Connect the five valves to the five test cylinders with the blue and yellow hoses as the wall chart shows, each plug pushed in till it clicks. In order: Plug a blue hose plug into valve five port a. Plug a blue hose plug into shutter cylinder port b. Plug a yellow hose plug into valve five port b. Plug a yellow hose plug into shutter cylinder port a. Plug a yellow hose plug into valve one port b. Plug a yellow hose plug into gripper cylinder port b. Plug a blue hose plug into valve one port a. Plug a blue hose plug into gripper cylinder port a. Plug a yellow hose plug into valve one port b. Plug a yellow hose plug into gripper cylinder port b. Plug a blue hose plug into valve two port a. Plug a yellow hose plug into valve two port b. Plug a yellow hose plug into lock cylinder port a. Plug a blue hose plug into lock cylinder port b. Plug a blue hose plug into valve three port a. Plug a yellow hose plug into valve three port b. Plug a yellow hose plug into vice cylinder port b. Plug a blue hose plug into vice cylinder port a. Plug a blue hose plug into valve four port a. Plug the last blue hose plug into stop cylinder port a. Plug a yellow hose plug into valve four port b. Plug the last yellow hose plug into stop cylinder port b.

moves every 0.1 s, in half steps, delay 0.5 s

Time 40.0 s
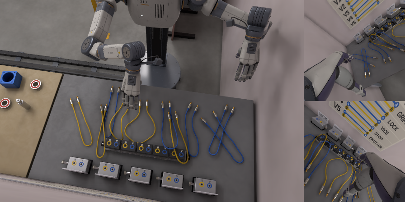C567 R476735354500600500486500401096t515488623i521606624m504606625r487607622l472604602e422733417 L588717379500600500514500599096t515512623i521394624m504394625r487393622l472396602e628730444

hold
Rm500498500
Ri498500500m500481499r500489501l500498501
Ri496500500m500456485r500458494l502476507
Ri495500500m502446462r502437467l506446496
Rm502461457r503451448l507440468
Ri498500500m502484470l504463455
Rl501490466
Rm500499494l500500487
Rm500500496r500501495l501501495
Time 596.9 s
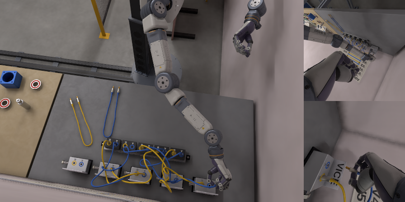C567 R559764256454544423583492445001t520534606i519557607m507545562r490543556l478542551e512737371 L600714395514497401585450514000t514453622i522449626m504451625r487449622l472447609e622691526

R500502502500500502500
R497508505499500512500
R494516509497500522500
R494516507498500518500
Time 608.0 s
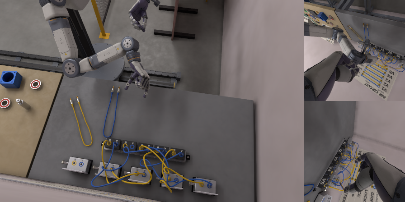C567 R473748365462544419591500458056t515497625i515594625m506543574r490540566l479539559e395751401 L484714431528497404583450525000t514453622i522449626m504451625r487449622l472447609e487691564

R473520508520476476500t501510498i501495500
R475520507520476476500t501509499i501495500
R475520507522474479500t499498499i500498499
R477520508525478482500t500501498i501494497m500500498r500500498l500500498
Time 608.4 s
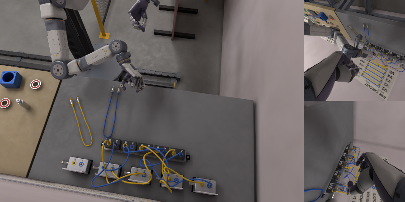C567 R467755368479556420595492470031t516513611i516576608m506543574r490540566l479539559e380753399 L484714431527497404583450525000t514453622i522449626m504451625r487449622l472447609e487691564

R478518506528482485500t500501500i500499500m500501500r500500501l501500500
R481518505533488494500m500500501r500500501
R481518503536492502500t500500501i500500501l500500501
R484516502539494505500t501505498i501494498m500500498r500500498l500500499
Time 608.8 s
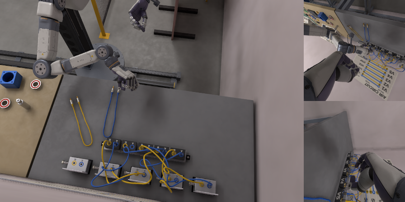C567 R463759370503569427597480485014t517526606i518567608m506543574r490540566l479539559e360748397 L484714431527497404583450525000t514453622i522449626m504451625r487449622l472447609e487691564

R484518502539494505500t501502500i500500501m499500500r500500501l500500501
R484518502539494505500m500500501r500500501l500500501
R483520504540494508500t500499501r500500501
R483520504538494507500
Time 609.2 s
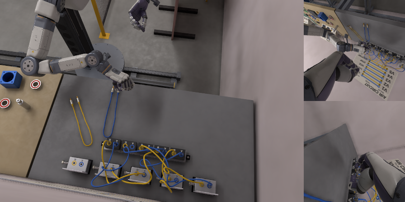C567 R459763372516581444596474491013t517527606i518565607m506543574r490540566l479539559e347745398 L484714431527497404583450525000t514453622i522449626m504451625r487449622l472447609e487691564

R483520504539494505500
R483524504541494506500
R481524503541494506500
R481528503538494507500
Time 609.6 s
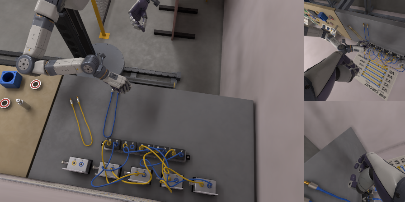C567 R456768374515594469597481489010t518529606i518565608m506543574r490540566l479539560e344741398 L484714431528497404583450525000t514453622i522449626m504451625r487449622l472447609e487691564

R481530505538494507500
R479536509538496507500
R478540511535496505500
R477546514523496503500
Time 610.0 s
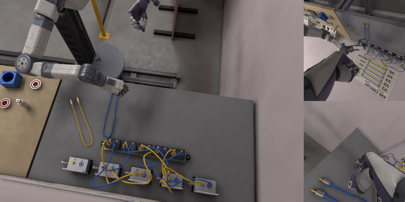C567 R452772376512599497599488489011t518528606i518565608m507543575r490540566l478539560e344739397 L484714431528497404583450525000t514453622i522449626m504451625r487449622l472447609e487691564

R478548517508498501500
R483544517
R490532513
R497516507
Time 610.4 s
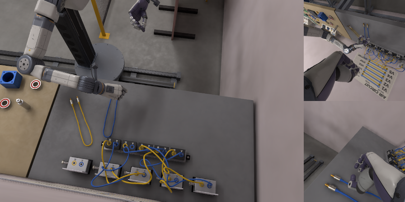C567 R448778378508598520599494490011t518528606i518565608m507543575r490540566l478539560e345741397 L484714431528497404583450525000t514453622i522449626m504451625r487449622l472447609e487691564

hold
hold
hold
R509496504499502493500t499494500i499506499
